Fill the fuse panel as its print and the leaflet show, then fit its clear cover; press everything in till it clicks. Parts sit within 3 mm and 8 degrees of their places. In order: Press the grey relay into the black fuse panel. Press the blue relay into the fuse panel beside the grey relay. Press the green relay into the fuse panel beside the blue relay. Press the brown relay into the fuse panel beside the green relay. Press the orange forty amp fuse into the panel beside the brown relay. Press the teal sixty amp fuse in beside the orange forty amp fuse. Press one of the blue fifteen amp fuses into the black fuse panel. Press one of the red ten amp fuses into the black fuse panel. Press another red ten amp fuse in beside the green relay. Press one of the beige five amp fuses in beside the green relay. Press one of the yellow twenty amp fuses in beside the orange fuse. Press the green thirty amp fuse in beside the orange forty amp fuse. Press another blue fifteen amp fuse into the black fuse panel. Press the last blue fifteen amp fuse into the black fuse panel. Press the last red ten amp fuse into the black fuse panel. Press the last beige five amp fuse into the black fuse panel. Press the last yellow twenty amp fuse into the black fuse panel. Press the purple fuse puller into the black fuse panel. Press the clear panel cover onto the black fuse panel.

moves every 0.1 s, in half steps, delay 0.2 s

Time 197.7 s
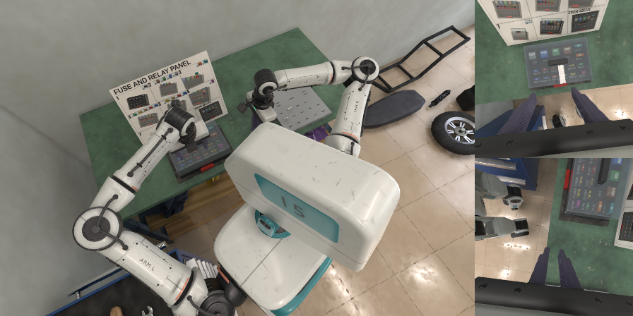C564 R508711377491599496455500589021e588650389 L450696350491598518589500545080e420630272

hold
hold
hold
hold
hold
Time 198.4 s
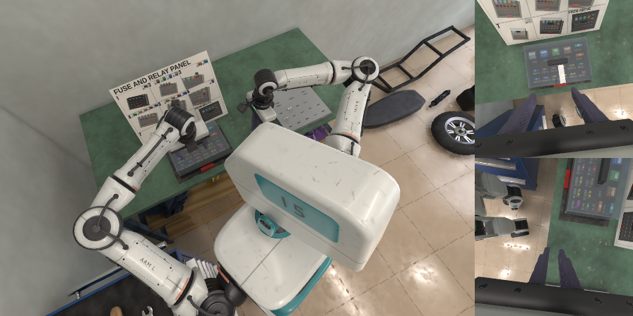C564 R508711376491600496455500589021e588650389 L450696350491598518589500545080e420630272

done
